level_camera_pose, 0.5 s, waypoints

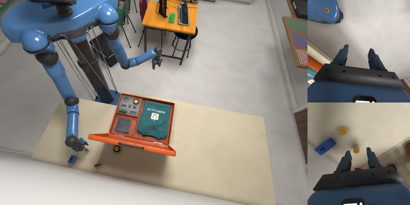R -496 1270 198, 0 100 0, 64 0 77, 47. L 94 1226 995, 0 100 0, 83 0 56, 60. Base. Camera 1377, 5 90 43, 100 -5 0
R376818299500600500564500577047 L523806499500600500583500556060 B500500500

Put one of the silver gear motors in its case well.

R376831295500600500571500570044
